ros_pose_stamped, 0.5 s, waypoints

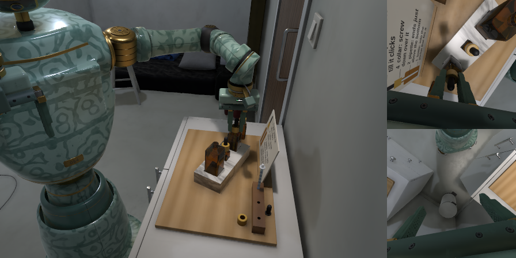R 390 -131 314, 0 0 -100, 0 100 0, 110. L 438 415 132, -1 0 -100, -71 -71 0, 23. Base. Camera 881 -142 600, -62 54 -56, 66 76 0
right_pose: {position: {x: 0.3901, y: -0.1312, z: 0.3136}, orientation: {x: 0.000, y: -1.000, z: 0.000, w: 0.001}}
right_gripper: {position: 0.1100}
left_pose: {position: {x: 0.4381, y: 0.4150, z: 0.1318}, orientation: {x: -0.923, y: 0.384, z: 0.003, w: 0.001}}
left_gripper: {position: 0.0226}
base: {forward: 0.0000, left: 0.0000, turn_left: 0.000}

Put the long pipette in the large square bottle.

right_pose: {position: {x: 0.3896, y: -0.1315, z: 0.3138}, orientation: {x: 0.000, y: -1.000, z: 0.001, w: 0.000}}
left_pose: {position: {x: 0.4381, y: 0.4150, z: 0.1518}, orientation: {x: -0.924, y: 0.383, z: 0.003, w: 0.000}}
left_gripper: {position: 0.0356}
base: {forward: 0.0000, left: -0.0001, turn_left: 0.000}
